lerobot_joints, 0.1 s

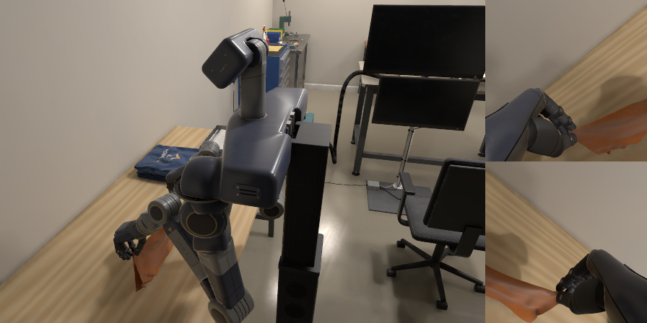R joints -34 -10 23 139 -5 -87 11, 367 -173 204, 12 0 -99, 99 -1 12, 0, tips 15 38 125, 22 51 126, 3 51 126, -13 47 121, -28 49 110. L joints 9 -6 -35 136 -20 -89 17, 369 118 203, 12 1 -99, -99 0 -12, 0, tips 15 -35 125, 21 -49 125, 5 -50 125, -13 -47 122, -27 -49 109. Torso joints 681. Base. Camera -158 763 927, 24 -84 -48, -96 -27 -1
{"right_j1.pos": -34.2, "right_j2.pos": -9.9, "right_j3.pos": 23.3, "right_j4.pos": 139.0, "right_j5.pos": -5.2, "right_j6.pos": -87.0, "right_j7.pos": 11.4, "right_grip.pos": 0, "right_thumb_x.pos": 14.6, "right_thumb_y.pos": 38.4, "right_thumb_z.pos": 125.4, "right_index_x.pos": 22.1, "right_index_y.pos": 50.9, "right_index_z.pos": 125.9, "right_middle_x.pos": 3.4, "right_middle_y.pos": 50.5, "right_middle_z.pos": 125.8, "right_ring_x.pos": -12.8, "right_ring_y.pos": 47.2, "right_ring_z.pos": 121.2, "right_little_x.pos": -27.6, "right_little_y.pos": 49.3, "right_little_z.pos": 109.5, "left_j1.pos": 8.8, "left_j2.pos": -5.8, "left_j3.pos": -34.5, "left_j4.pos": 135.7, "left_j5.pos": -20.0, "left_j6.pos": -89.2, "left_j7.pos": 16.7, "left_grip.pos": 0, "left_thumb_x.pos": 14.7, "left_thumb_y.pos": -34.7, "left_thumb_z.pos": 125.1, "left_index_x.pos": 21.3, "left_index_y.pos": -48.8, "left_index_z.pos": 125.1, "left_middle_x.pos": 4.6, "left_middle_y.pos": -50.3, "left_middle_z.pos": 125.5, "left_ring_x.pos": -12.7, "left_ring_y.pos": -46.7, "left_ring_z.pos": 121.8, "left_little_x.pos": -27.5, "left_little_y.pos": -48.6, "left_little_z.pos": 109.1, "t1.pos": 680.8, "forward.pos": 0.0, "left.pos": 0.0, "turn_left.pos": 0.0}

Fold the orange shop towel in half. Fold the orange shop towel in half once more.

{"right_j1.pos": -34.3, "right_j2.pos": -13.2, "right_j3.pos": 22.4, "right_j4.pos": 140.4, "right_j5.pos": -5.3, "right_j6.pos": -85.5, "right_j7.pos": 13.2, "right_grip.pos": 0, "right_thumb_x.pos": 15.8, "right_thumb_y.pos": 53.7, "right_thumb_z.pos": 120.5, "right_index_x.pos": 20.6, "right_index_y.pos": 42.0, "right_index_z.pos": 122.9, "right_middle_x.pos": 4.0, "right_middle_y.pos": 47.0, "right_middle_z.pos": 123.8, "right_ring_x.pos": -12.8, "right_ring_y.pos": 48.0, "right_ring_z.pos": 121.1, "right_little_x.pos": -27.5, "right_little_y.pos": 49.6, "right_little_z.pos": 109.5, "left_j1.pos": 8.5, "left_j2.pos": -8.2, "left_j3.pos": -34.4, "left_j4.pos": 136.9, "left_j5.pos": -20.7, "left_j6.pos": -88.6, "left_j7.pos": 16.3, "left_grip.pos": 1, "left_thumb_x.pos": 16.6, "left_thumb_y.pos": -49.6, "left_thumb_z.pos": 120.5, "left_index_x.pos": 20.3, "left_index_y.pos": -41.5, "left_index_z.pos": 122.1, "left_middle_x.pos": 4.2, "left_middle_y.pos": -47.0, "left_middle_z.pos": 123.9, "left_ring_x.pos": -12.7, "left_ring_y.pos": -47.4, "left_ring_z.pos": 121.8, "left_little_x.pos": -27.5, "left_little_y.pos": -49.3, "left_little_z.pos": 109.1, "t1.pos": 680.8, "forward.pos": 0.0, "left.pos": 0.0, "turn_left.pos": 0.0}
